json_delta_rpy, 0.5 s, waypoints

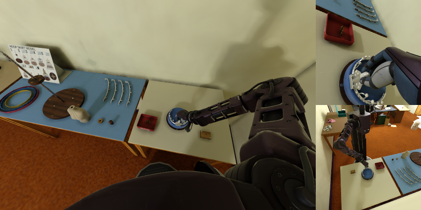R 400 -206 114, 0 1 -100, 88 47 1, 8, tips 12 28 105, 20 47 105, 5 48 104, -8 36 47, -18 35 42. Base. Head -10 56. Camera 121 -16 753, 55 -9 -83, -17 -99 0

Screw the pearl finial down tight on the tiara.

{"arm": {"position": {"x": -0.4, "y": 0.3, "z": 0.8}, "rotation": {"roll": -0.5, "pitch": 0.4, "yaw": -56.2}, "grip": 0.00, "thumb": {"thumb_x": 2.7, "thumb_y": 15.5, "thumb_z": -5.3}, "index": {"index_x": -0.6, "index_y": -6.3, "index_z": -2.6}, "middle": {"middle_x": -0.1, "middle_y": -3.7, "middle_z": -1.8}, "ring": {"ring_x": -0.9, "ring_y": 0.8, "ring_z": -0.8}, "little": {"little_x": 0.3, "little_y": 0.0, "little_z": -0.1}}, "base": {"forward": 0.1, "left": 0.1, "turn_left": 0.0}, "head": {"pan": 0.0, "tilt": -0.1}}
